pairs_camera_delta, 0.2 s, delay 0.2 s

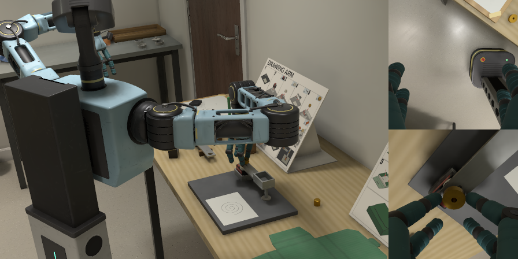R 143 87 1618, 0 90 44, -43 39 -81, 27, tips 18 -21 131, 19 22 131, -19 21 132, -19 -21 131. L -357 -219 1906, 8 91 40, 77 20 -61, 112, tips 19 66 131, 19 -66 131, -19 -66 131, -19 66 131. Base. Camera 830, -8 -91 -40

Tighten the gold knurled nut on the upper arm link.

R: position x=-1 y=+0 z=-1 rotation rx=-0.6 ry=-5.5 rz=-2.4 grip=-19 thumb thumb_x=+0 thumb_y=+9 thumb_z=-3 index index_x=+0 index_y=-12 index_z=-4 middle middle_x=+0 middle_y=-13 middle_z=-4 ring ring_x=+0 ring_y=+11 ring_z=-4 | L: position x=+0 y=+0 z=+0 rotation rx=+0.1 ry=+0.0 rz=+0.0 | base forward=+0 left=+0 turn_left=+0.0
